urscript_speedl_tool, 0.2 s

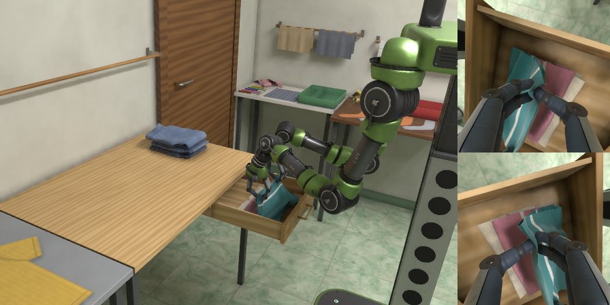R 253 840 1605, 20 97 -10, 76 -22 -62, 0, tips 0 -6 141, 12 10 144, -12 10 144. L 168 840 1438, 20 98 -10, -95 22 24, 0, tips 0 6 141, 12 -8 144, -12 -7 144. Base. Camera 1631, 2 41 91, 100 -5 0

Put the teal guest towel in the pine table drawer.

speedl(in_tool([-0.011, -0.058, 0.032, -0.02, 0.00, 0.02]), a=5) # right
rq_move(255) # right
set_thumb([0.000, 0.000, 0.000]) # right
set_index([0.000, 0.000, 0.000]) # right
set_middle([0.000, 0.000, 0.000]) # right
speedl(in_tool([-0.011, 0.053, 0.032, 0.05, 0.01, 0.00]), a=5) # left
rq_move(255) # left
set_thumb([0.000, 0.000, 0.000]) # left
set_index([0.000, 0.000, 0.000]) # left
set_middle([0.000, 0.000, 0.000]) # left
set_base([0.000, 0.000, 0.00])
